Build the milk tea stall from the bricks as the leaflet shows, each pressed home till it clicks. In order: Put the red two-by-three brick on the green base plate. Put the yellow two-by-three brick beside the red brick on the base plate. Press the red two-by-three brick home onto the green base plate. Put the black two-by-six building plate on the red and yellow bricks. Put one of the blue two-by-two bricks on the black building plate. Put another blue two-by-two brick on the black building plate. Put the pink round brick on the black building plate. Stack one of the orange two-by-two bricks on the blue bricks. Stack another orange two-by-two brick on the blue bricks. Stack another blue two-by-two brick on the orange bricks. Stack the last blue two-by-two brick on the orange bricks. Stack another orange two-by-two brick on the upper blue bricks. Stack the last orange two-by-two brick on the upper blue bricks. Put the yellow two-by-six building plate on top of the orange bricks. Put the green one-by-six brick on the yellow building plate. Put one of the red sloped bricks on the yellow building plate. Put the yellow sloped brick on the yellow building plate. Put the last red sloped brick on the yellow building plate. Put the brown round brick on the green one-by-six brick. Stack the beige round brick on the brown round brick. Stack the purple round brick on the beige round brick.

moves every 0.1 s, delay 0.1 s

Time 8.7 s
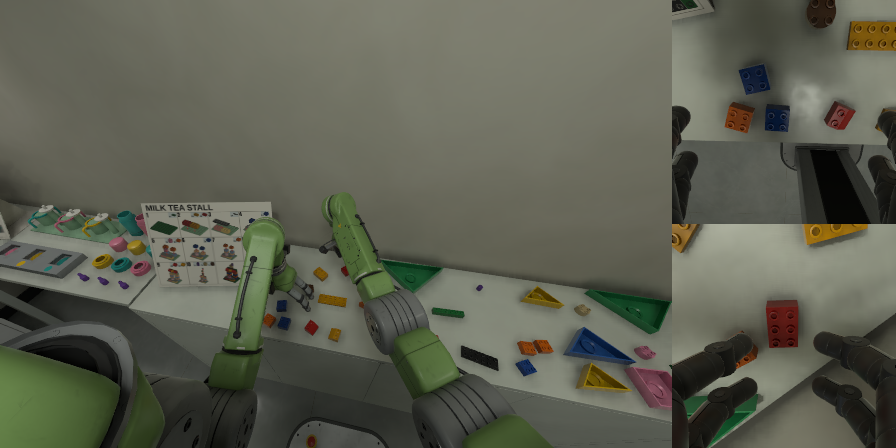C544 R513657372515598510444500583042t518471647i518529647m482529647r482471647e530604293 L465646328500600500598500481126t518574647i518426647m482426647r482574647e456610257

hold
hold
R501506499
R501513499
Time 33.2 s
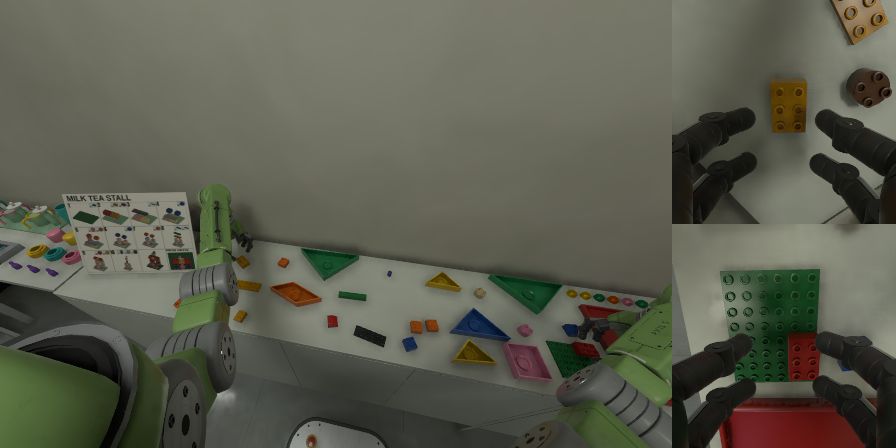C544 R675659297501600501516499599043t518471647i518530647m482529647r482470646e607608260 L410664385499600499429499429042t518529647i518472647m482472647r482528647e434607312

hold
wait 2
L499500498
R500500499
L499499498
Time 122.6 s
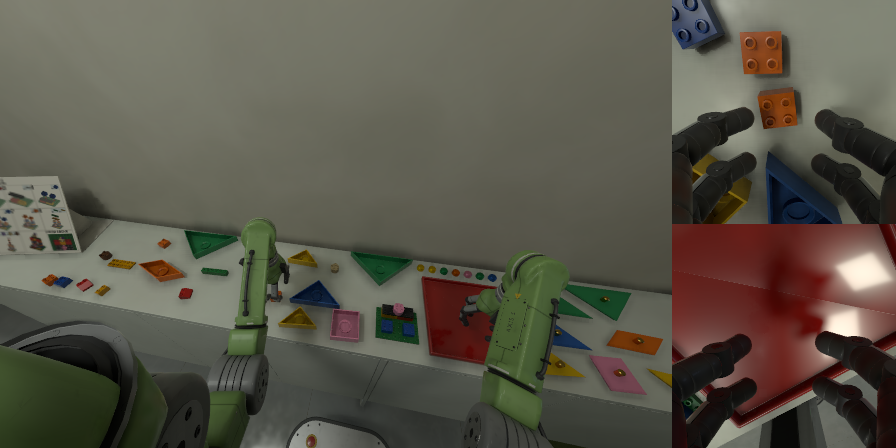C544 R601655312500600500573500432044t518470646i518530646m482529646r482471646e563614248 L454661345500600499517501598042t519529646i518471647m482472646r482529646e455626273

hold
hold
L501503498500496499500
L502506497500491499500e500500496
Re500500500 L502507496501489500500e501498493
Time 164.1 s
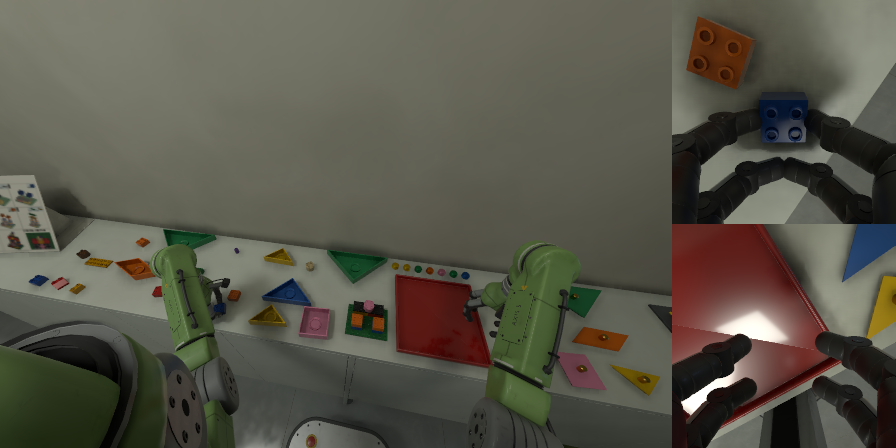C544 R601647312500600500573500432044t518470646i518530646m482529646r482471646e564609249 L404671331500600500525500403025t519520646i518479646m482495640r482505640e444618267

L500496499
L500494499
L500489499
L501483499
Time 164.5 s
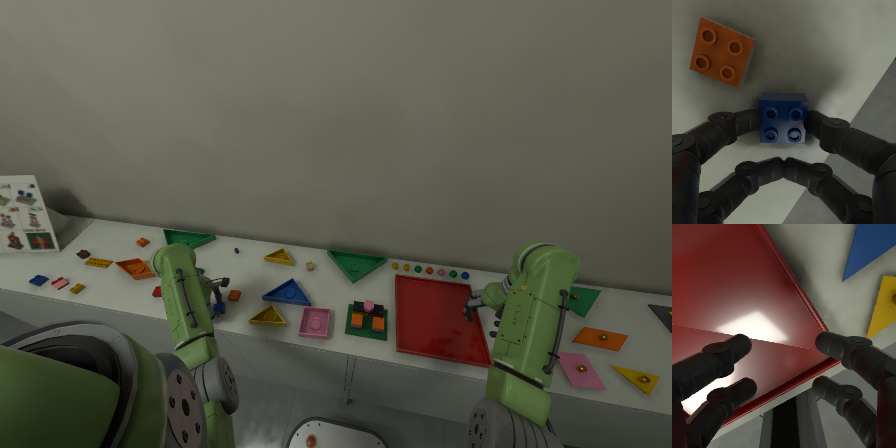C544 R601647312500600500573500432044t518470646i518530646m482529646r482471646e564609249 L404669331500600500525500403025t518519646i518478646m482495640r482505640e444618267

L500478499
L500477499
L500480499
L500486499
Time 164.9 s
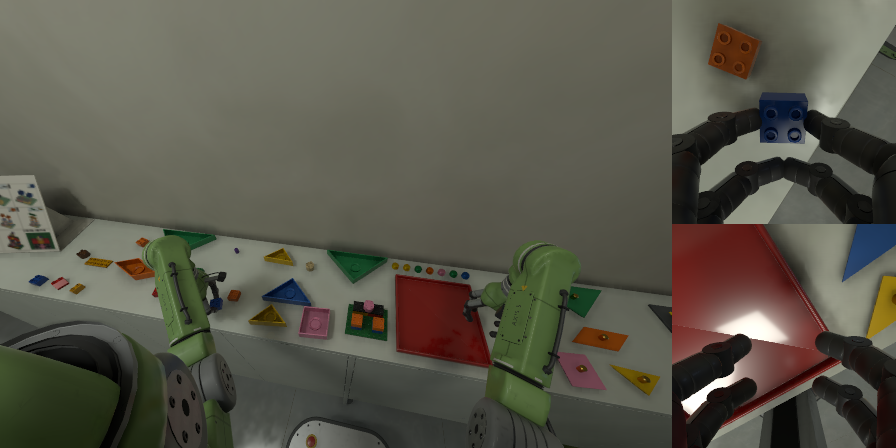C544 R601647312500600500573500432044t518470646i518530646m482529646r482471646e564609249 L404661331499600500525500403025t518519646i518478646m482495640r482505640e444614267

L500492499
hold
hold
L500500499
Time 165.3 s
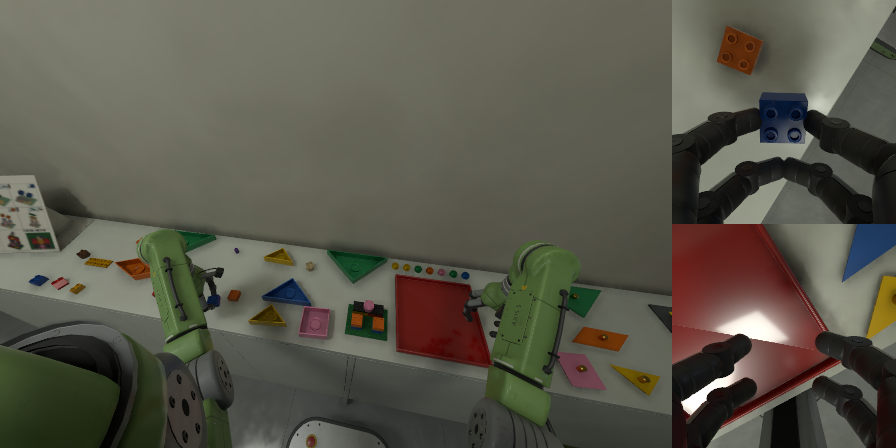C544 R601647312500600500573500432044t518470646i518530646m482529646r482471646e564609249 L404657331500600500525500403025t518519646i518478646m482495640r482505640e443612268

L501498499
L504490500500501500500
L509483502500502500500e501496503
L523481507500503500500e504498504
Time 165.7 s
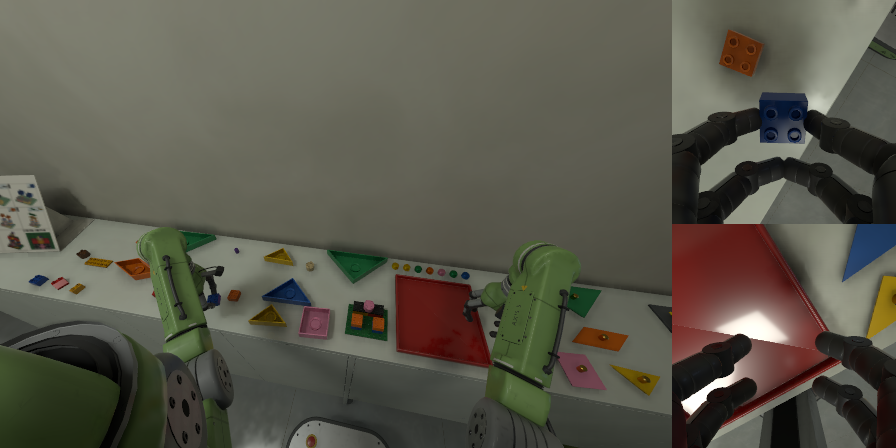C544 R601647312500600500573500432044t518470646i518530646m482529646r482471646e564609249 L405655332500600500524500403025t518519646i518478646m482495640r482505640e444611268

Re500499501 L537483513500505500500e508500504
L549489517500506499500e511499504
L555496519500506499500e512498505
L558499519500506499500e513497505
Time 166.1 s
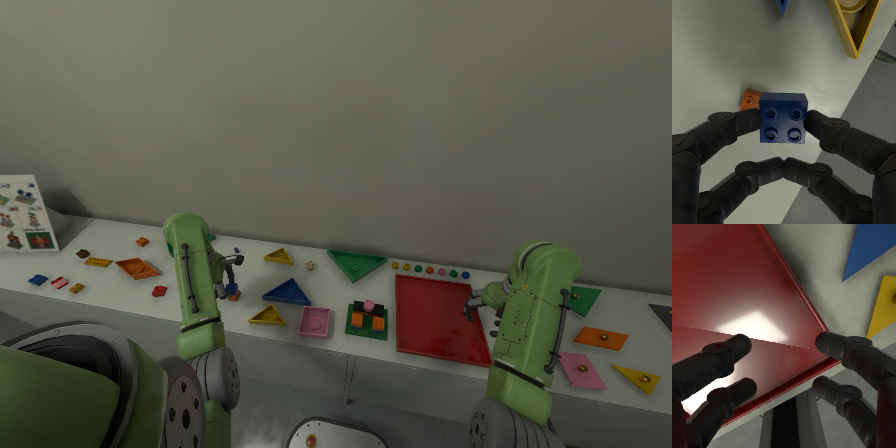C544 R601647312500600500573500432044t518470646i518530646m482529646r482471646e564608249 L421649338500600500517500401025t518519646i518478646m482495640r482505640e447610269

L559499519500506499500e513496507
L559499519500506499500e513497511
L559500517500506499500
L560500510501506499500
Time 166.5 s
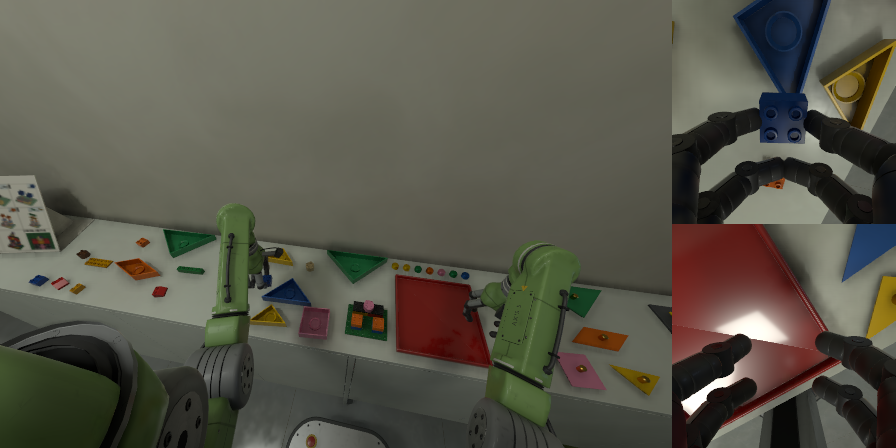C544 R601647312500600500573500432044t518470646i518530646m482529646r482471646e563609249 L446649346499600499508499400025t518519646i518478646m482495640r482505640e452609272

Re500499501 L561500501501506499500e515503502
L560499488500506499500e514504493
L558499478500506499500e513505488
Re500499501 L555499472500506499500e511505485
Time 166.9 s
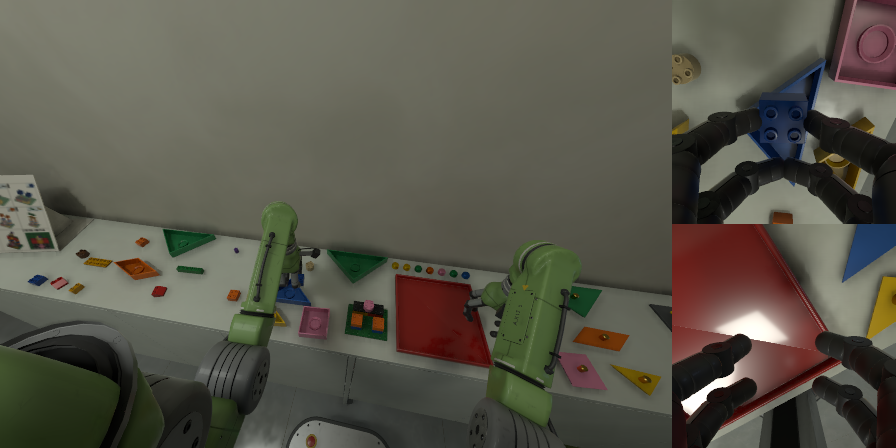C544 R601647311500600500573500432044t518470646i518530646m482529646r482471646e563608248 L471649344499600500499500400025t518519646i518478646m482495640r482505640e458609272

L554500470500506499500e510502485
Re500498501 L554500469500506499500e509502488
L553501469499506499500e510502491
L548502471499506499500e509501494
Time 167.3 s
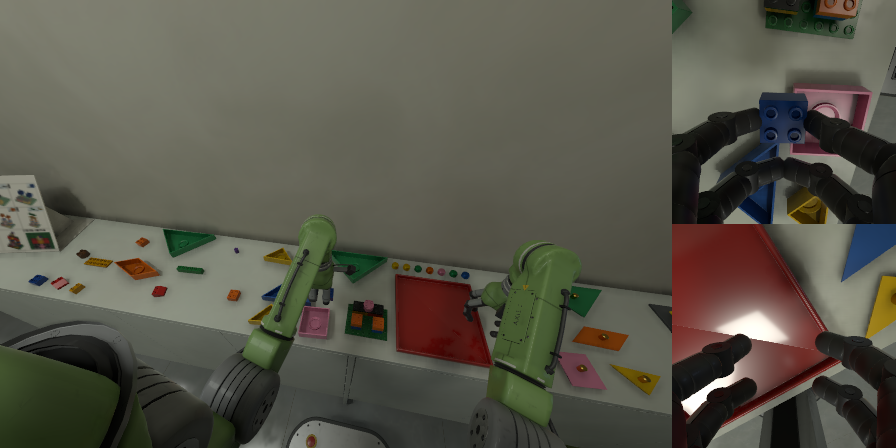C544 R601647312500600500573500432044t518470646i518530646m482529646r482471646e563608249 L494649332499600500491500400025t518519646i518478646m482495640r482505640e463610266

Re500499500 L541503475499505499500e508501496
L531507481499504499500
L523509486
L513509491500502499500
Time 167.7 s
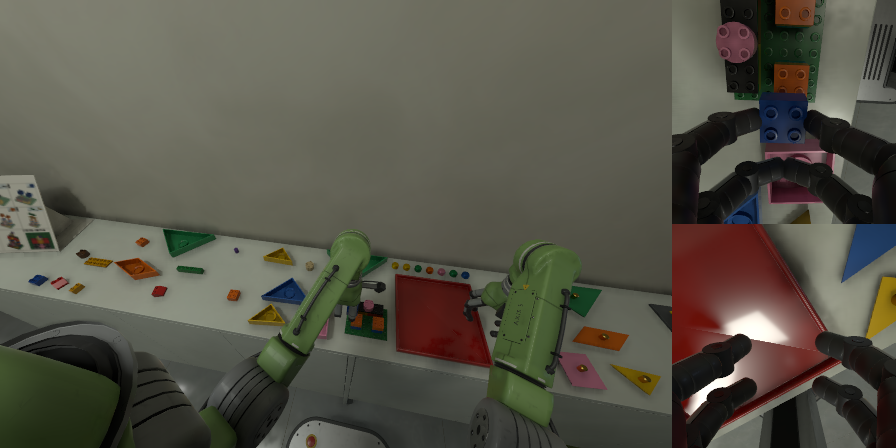C544 R601647312500600500573500432044t518470646i518530646m482529646r482471646e563607249 L510651323499600500484500401025t518519646i518478646m482495640r482505640e466611264

L505508495
L501505498
hold
hold
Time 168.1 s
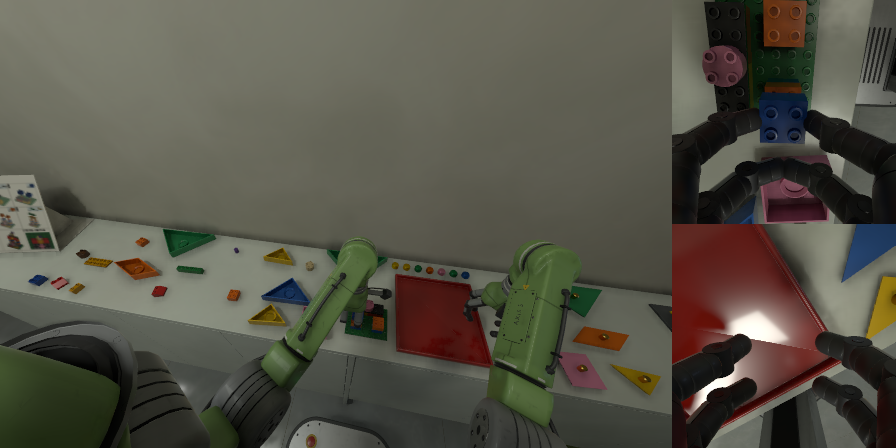C544 R601647312500600500573500432044t518470646i518530646m482529646r482471646e563607249 L513654321499600500483500402025t518519646i518478646m482495640r482505640e467613264

hold
hold
hold
L498499500
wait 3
L499504498
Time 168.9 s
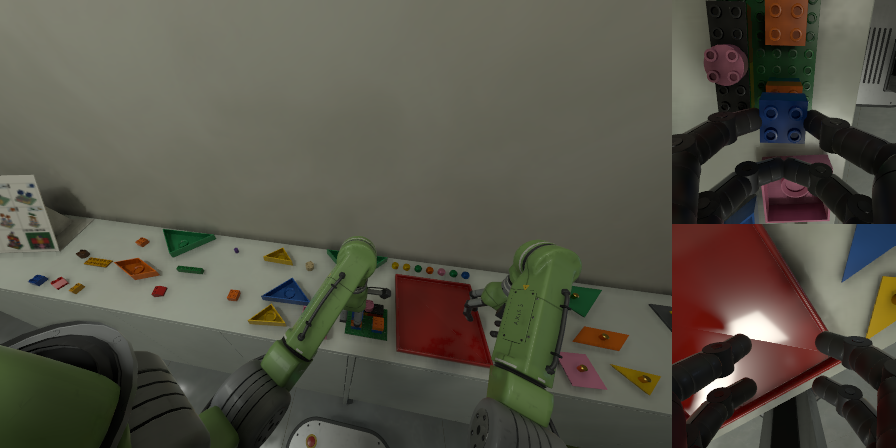C544 R601647312500600500573500432044t518470646i518530646m482529646r482471646e563607249 L513654321500600500483500402025t518519646i518478646m482495640r482505640e467613264

L499508498500499500500
L499510498
L500508499
L500506499
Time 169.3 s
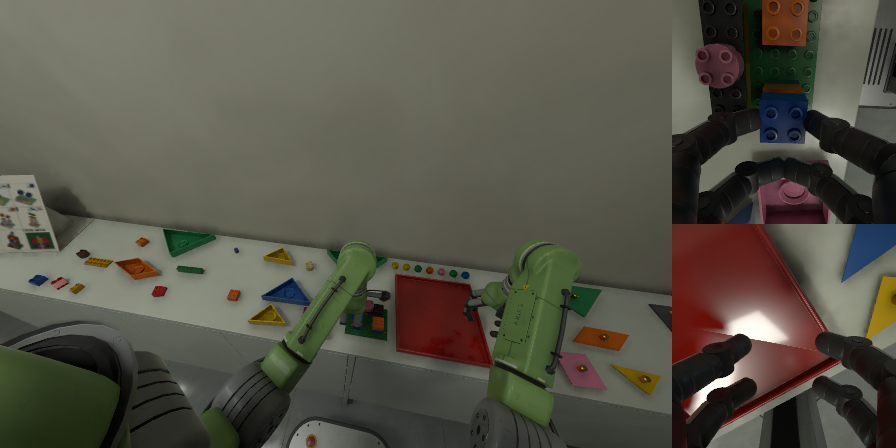C544 R601647312500600500573500432044t518470646i518530646m482529646r482471646e563607249 L513657321500600499483499401025t518519646i518478646m482495640r482505640e466615263

L499503500501500499500
L499501500
L499500500
L498500500
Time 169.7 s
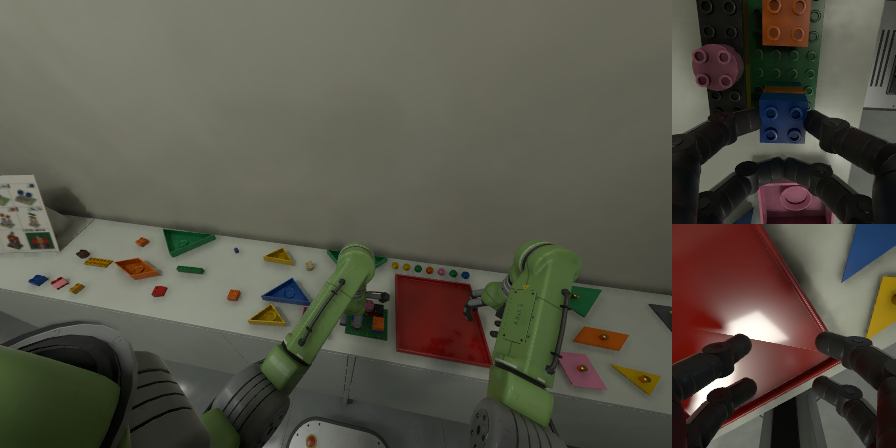C544 R601647312500600500573500432044t518470646i518530646m482529646r482471646e563607249 L513658321500600500483500401025t518519646i518478646m482495640r482505640e466616263

L498500499
L499500497
L500500497
L501500498
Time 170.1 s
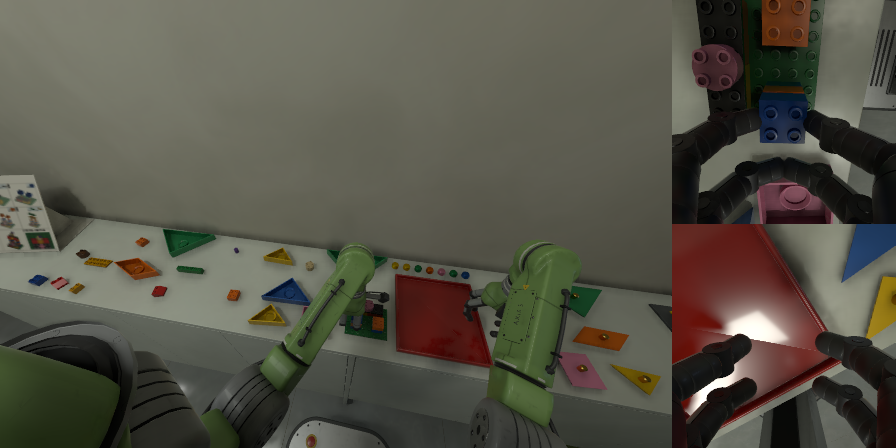C544 R601647312500600500573500432044t518470646i518530646m482529646r482471646e563607249 L513658321500600500483500401025t518519646i518478646m482495640r482505640e466616262

L501500499
L500501500
L499502500
L498504500
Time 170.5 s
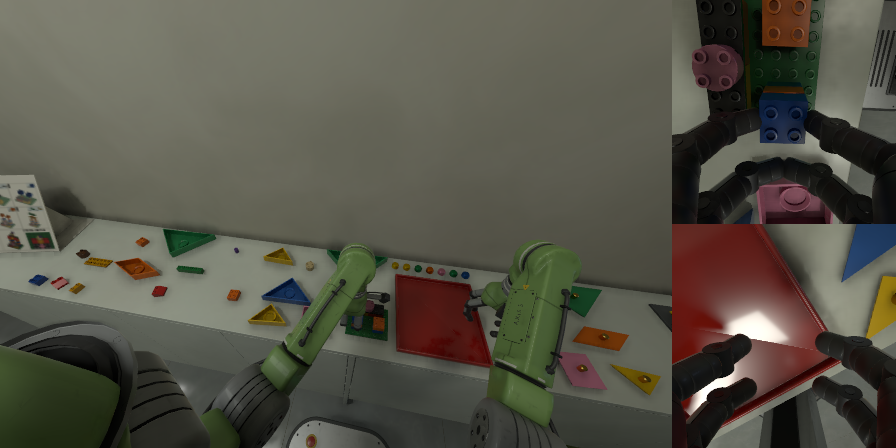C544 R601647312500600500573500432044t518470646i518530646m482529646r482471646e563607249 L513659321500600500483500401025t518519646i518478646m482495640r482505640e466616263

L498505500
L499507500
L499508499
L498508499
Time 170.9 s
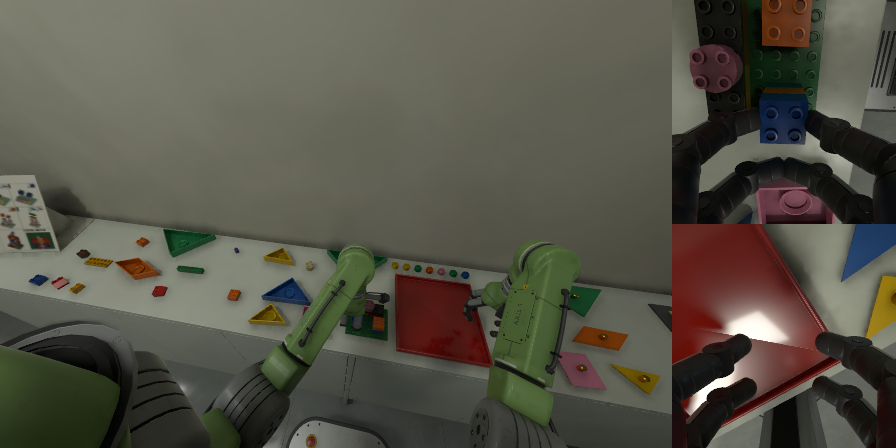C544 R601647312500600500573500432044t518470646i518530646m482529646r482471646e563607249 L513660321501600500483501401025t518520645i518479645m482495640r482505640e466617263

L498510499
hold
hold
hold
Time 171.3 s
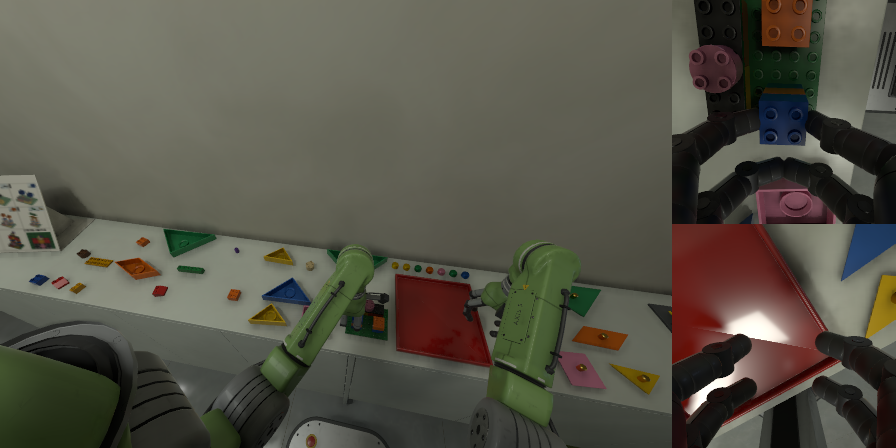C544 R601647312500600500573500432044t518470646i518530646m482529646r482471646e563607250 L513660322502600501483501401025t518519645i518479645m482495640r482505640e466618263

Ri500499500 L498504499t500481492i500528488m500514492r500486493
Rt500503500i500495499m500495499r500505499 L498500499t500493498i500510497m500505498r500495498
Rt500501500i500499500m500500501r500500501 L499500500t500501500i500501500m500499500r500501500
Rt500502500i500496500m500496500r500504500 Lt500501500i500499500m500499500
Rt500499501i500502501m500502501r500498501 L498500499500500501500t500501500i500499500m500499500r500502500
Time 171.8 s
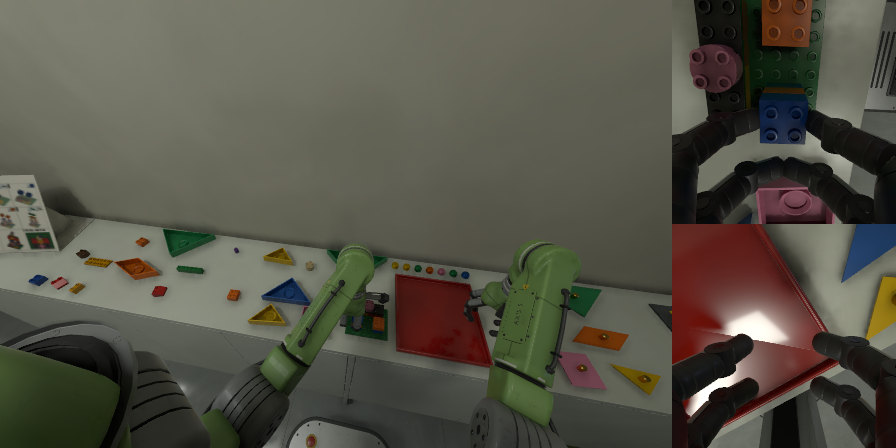C544 R601647312500600500573500432040t518472646i518527646m482527646r482473646e563607249 L513660321501600500483500401027t518521645i518478645m482494641r482506641e466617263

Lt500501500i500498500m500498500r500502500
Ri500502500m500502500 Lt500506500i500495500m500492501r500508501
Lt500509501i500492501m500484504r500515504
L500496499t500507501m500483505r500517505
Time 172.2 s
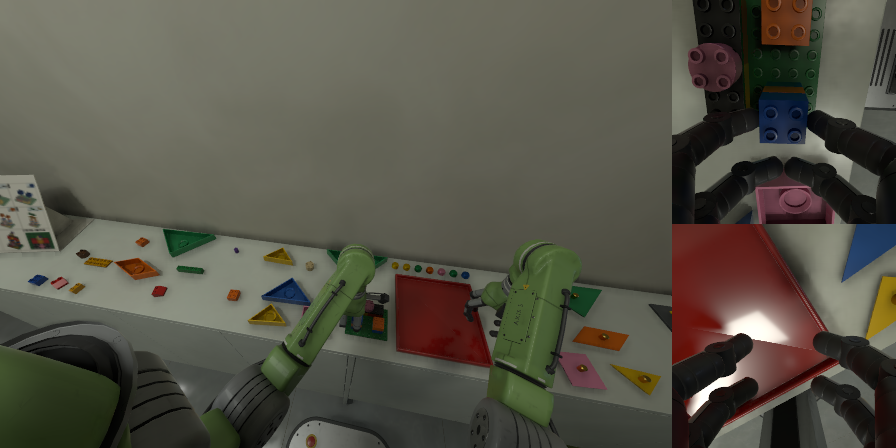C544 R601647312500600500573500432042t518471647i518529647m482528647r482472647e563607249 L513660321500600500483500401033t518523645i518475646m482491641r482509641e466617263

L500492499t500502501i500497501m500486504r500514504
L499487499i500501500m500491502r500509502
L497483499r500505501
L489480501
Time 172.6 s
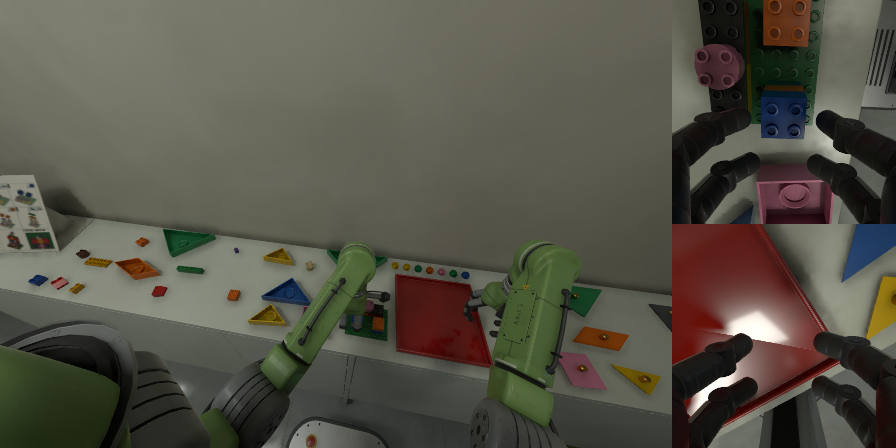C544 R601647312500600500573500432042t518471647i518529646m482529647r482471647e563607249 L513657321500600500483500401044t518529646i518469647m482474646r482526646e466615263

L479481504t501501500m500498500e495491499
Re500499500 L472491505e492499497
L471503505
L477510503
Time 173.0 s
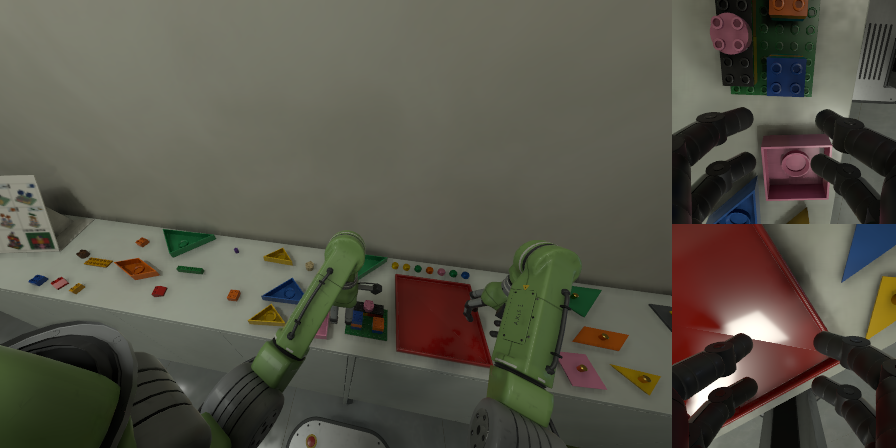C544 R601647312499600500573500432042t518471647i518529646m482529647r482471647e563607249 L506650323500600500483500401043t519530646i518470646m482471646r482529646e464612262

L485510502
L492507501
hold
hold
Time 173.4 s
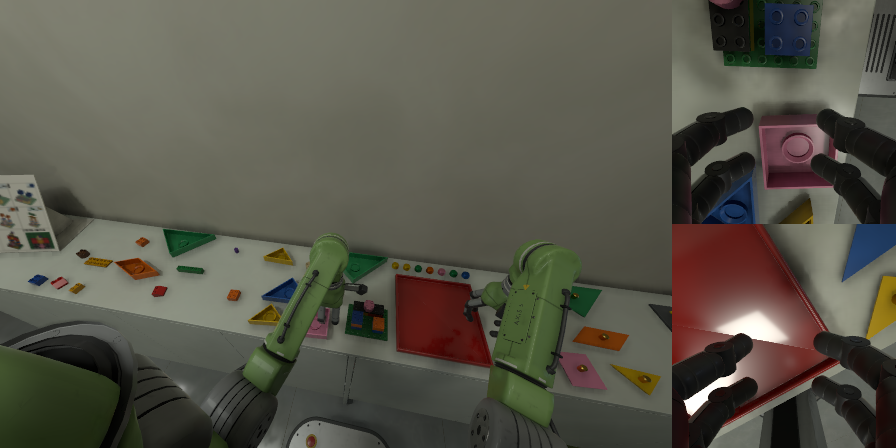C544 R601647312500600500573500432042t518471647i518529646m482529647r482471647e563607249 L499654324500600500483500401044t519530646i518470646m482471646r482529646e462615260

hold
B500501500
B500503500
B500507500
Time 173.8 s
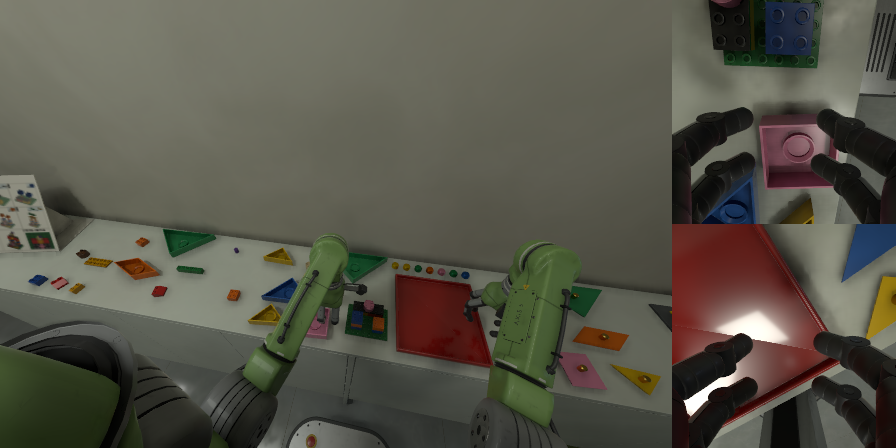C544 R601647312500600500573500432042t518471647i518529646m482529647r482471647e563607249 L499654324500600500483500401044t519530646i518470646m482471646r482529646e461615260

B499510500
B499514500
B499517500
B499521500
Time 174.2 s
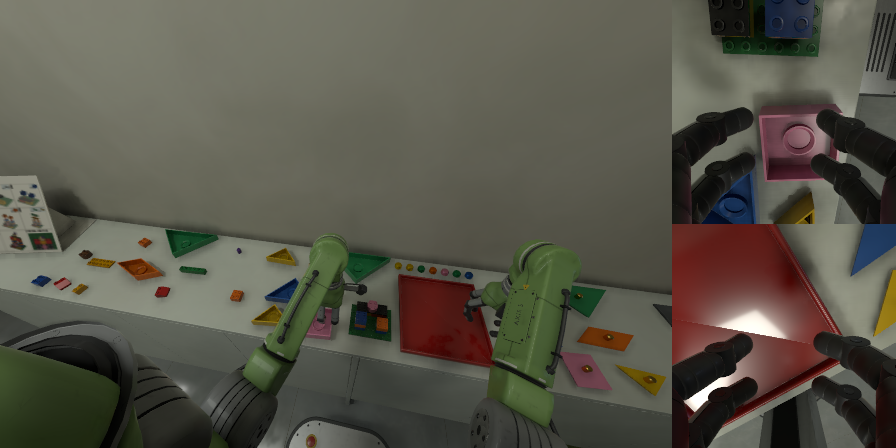C544 R600647312499600500573500432042t518471647i518529646m482529647r482471647e562607249 L498654324500600500483500401044t519530646i518470646m482471646r482529646e461615260

B499524500
B498528500
B498531500
B498535500
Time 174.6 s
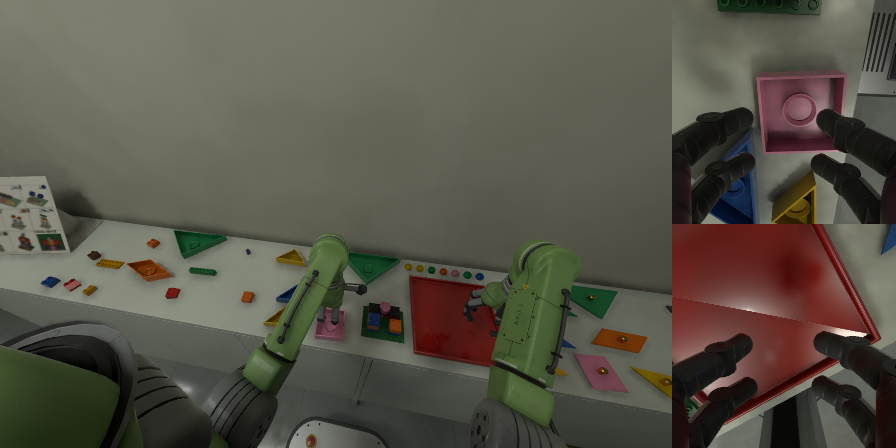C544 R600647312499600500573500432042t518471647i518529646m482529647r482471647e562607249 L498654324500600500483500401044t519530646i518470646m482471646r482529646e461615260

B498537500
B498540500
B498543500
B497547500
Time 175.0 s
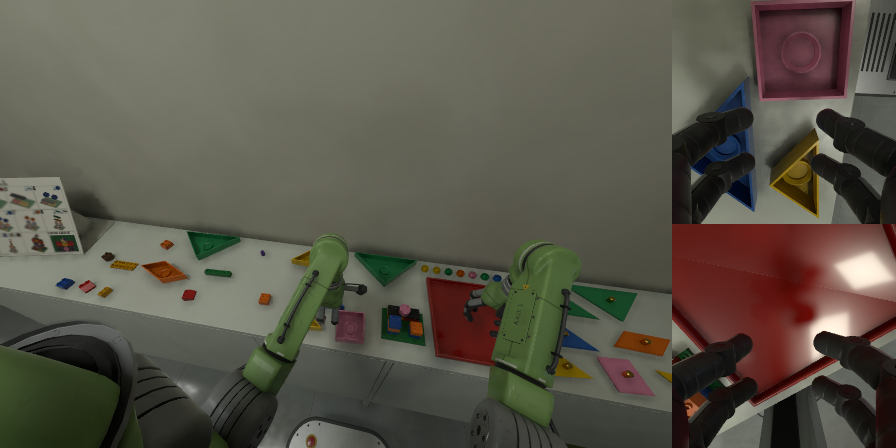C544 R601647312500600500573500432042t518471647i518529646m482529647r482471647e563607249 L498654324500600500483500401044t519530646i518470646m482471646r482529646e461615260

B497549500
B497552500
B497554500
B497557500
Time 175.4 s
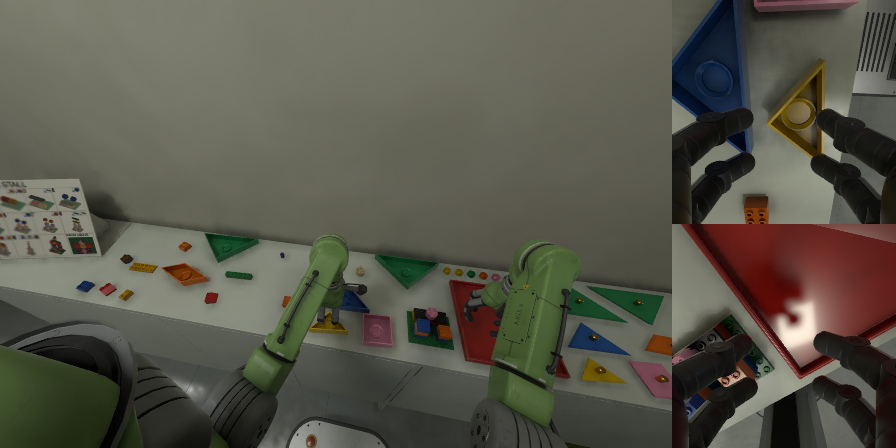C544 R601647312499600500573500432042t518471647i518529646m482529647r482471647e563607249 L498654324500600500483500401044t519530646i518470646m482471646r482529646e461615260

B497559500
B497562500
B496563500
B496565500
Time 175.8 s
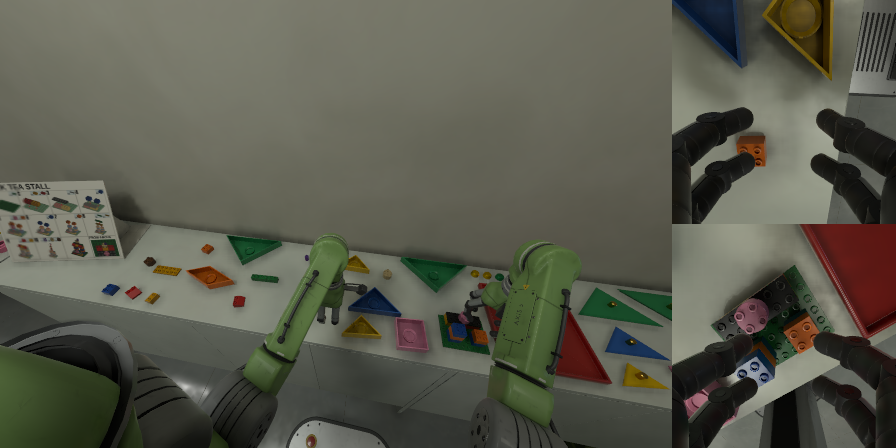C544 R601647312499600500573500432042t518471647i518529646m482529647r482471647e563607249 L498654324500600500483500401044t519530646i518470646m482471646r482529646e461615260

B496566500
B496569500
B496570500
B496571500
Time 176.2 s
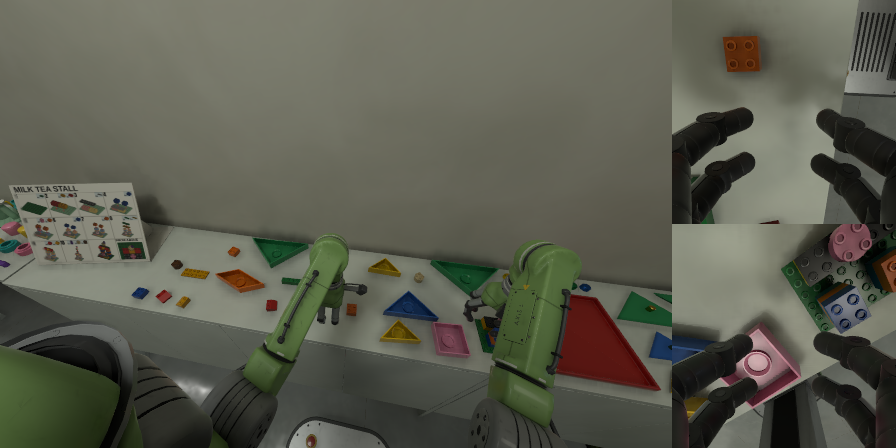C544 R601647312499600500573500432042t518471647i518529646m482529647r482471647e563607249 L498654324500600500483500401044t519530646i518470646m482471646r482529646e461615260

B496572500
B496573500
B496574500
B496574500
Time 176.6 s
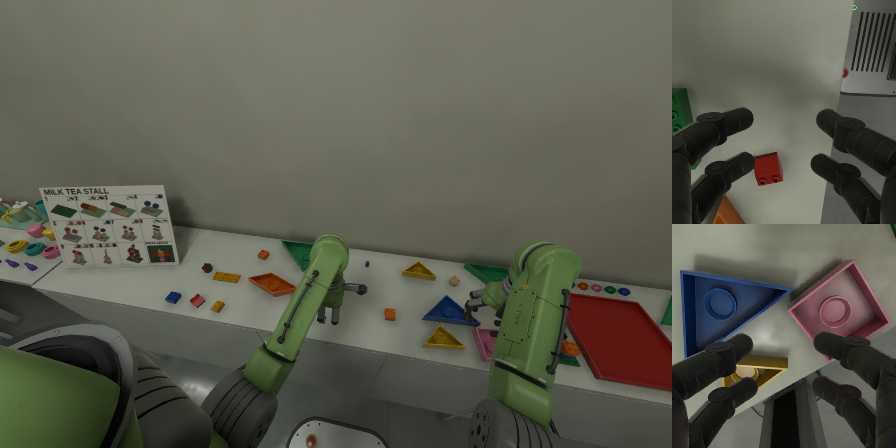C544 R601647312500600500573500432042t518471647i518529646m482529647r482471647e563607249 L499654324500600500483500401044t519530646i518470646m482471646r482529646e462615260

B496574500
B496575500
B496575500
B496575500
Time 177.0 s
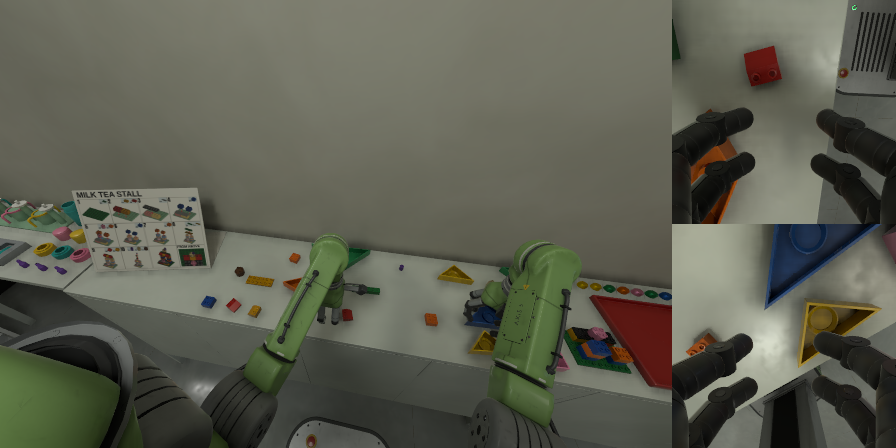C544 R601647312500600500573500432042t518471647i518529646m482529647r482471647e563607249 L499654324500600500483500401044t519530646i518470646m482471646r482529646e462615260

B496575500
B496574500
B496573500
B496573500
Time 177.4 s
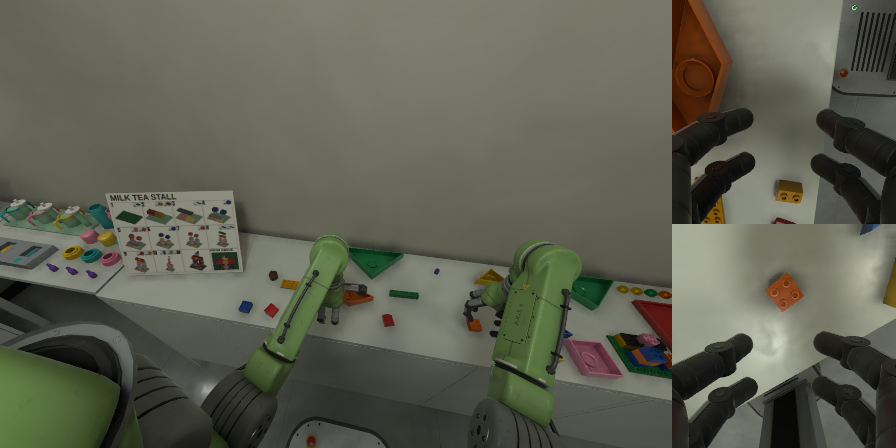C544 R601647312500600500573500432042t518471647i518529646m482529647r482471647e563607249 L499654324500600500483500401044t519530646i518470646m482471646r482529646e462615260

B496572500
B496571500
B496570500
B496568500
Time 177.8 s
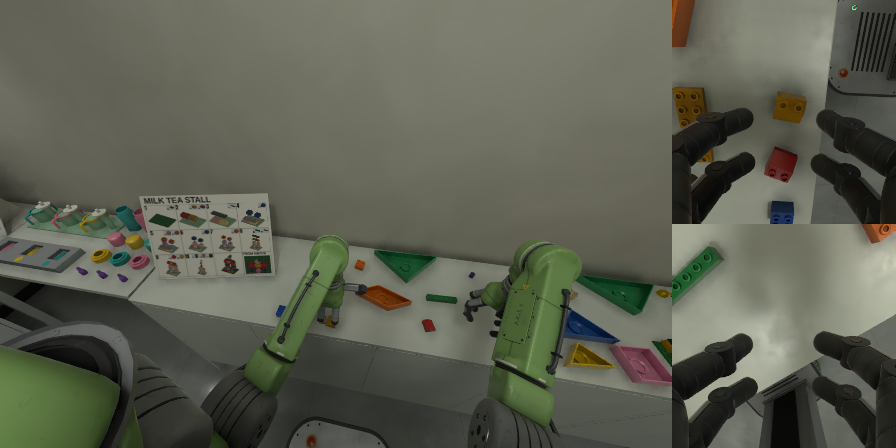C544 R601647312500600500573500432042t518471647i518529646m482529647r482471647e563607249 L499654324500600500483500401044t519530646i518470646m482471646r482529646e462615260

B496566500
B496564500
B496563500
B497561500
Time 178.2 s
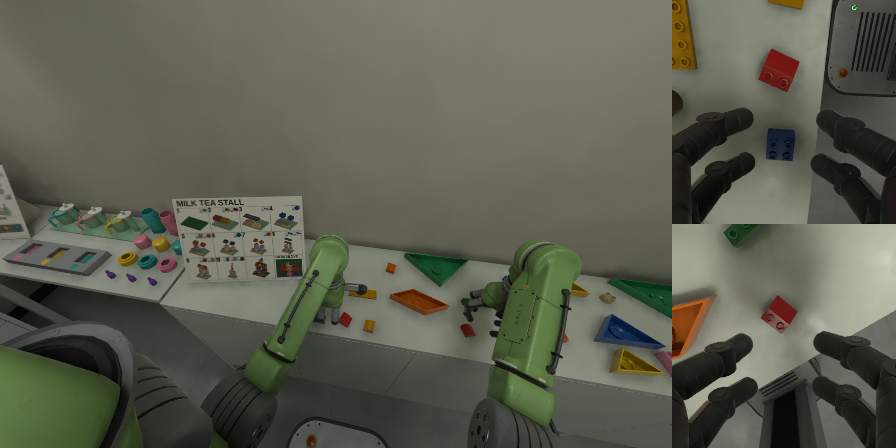C544 R601647312500600500573500432042t518471647i518529646m482529647r482471647e563607249 L499654324500600500483500401044t519530646i518470646m482471646r482529646e462615260

B497558500
B497556500
B497554501
B497551500
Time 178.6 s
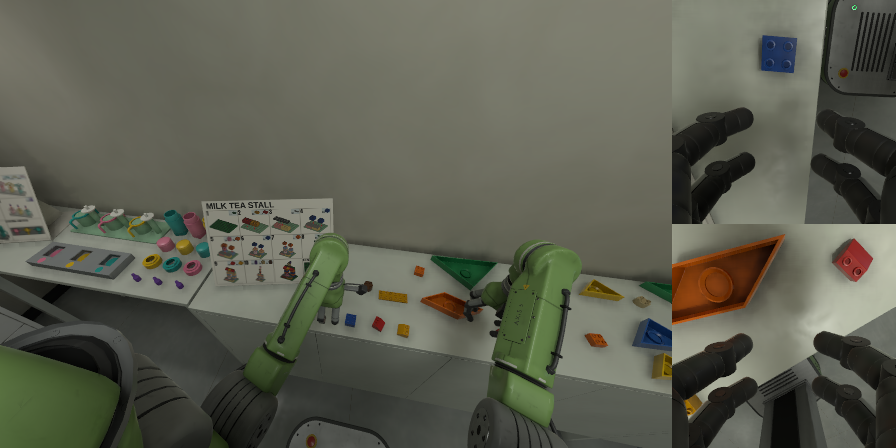C544 R601647312500600500573500432042t518471647i518529646m482529647r482471647e564607248 L499654324500600500483500401044t519530646i518470646m482471646r482529646e462615260

B497548500
B497546500
B498543500
B498540500
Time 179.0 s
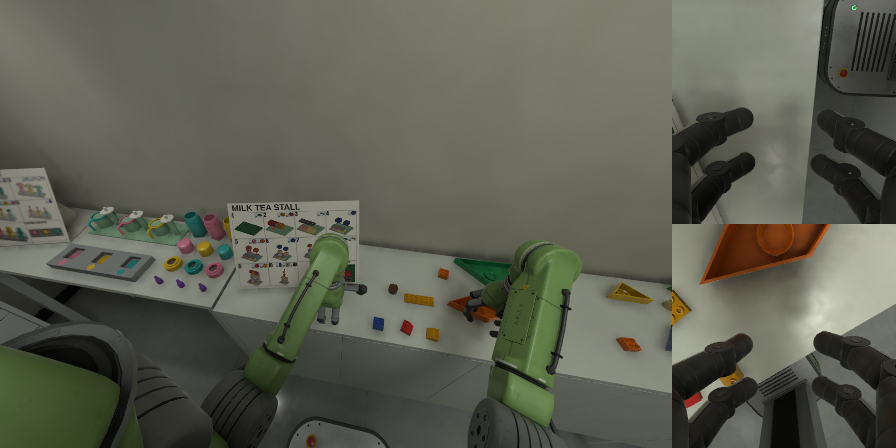C544 R601647312500600500573500432042t518471647i518529646m482529647r482471647e563607249 L499654324500600500483500401044t519530646i518470646m482471646r482529646e462615260

B498536500
B498534500
B498530500
B498527500
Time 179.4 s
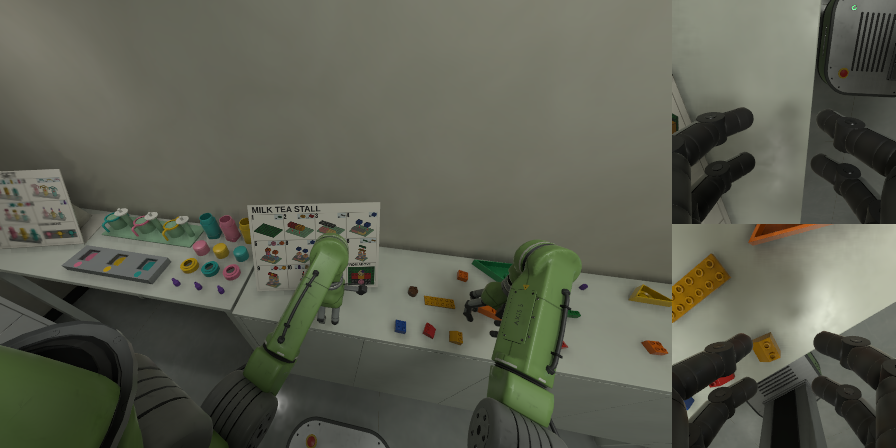C544 R601647312500600500573500432042t518471647i518529646m482529647r482471647e564607248 L499654324500600500483500401044t519530646i518470646m482471646r482529646e462615260

B499523500
B499520500
B499516500
B499513500
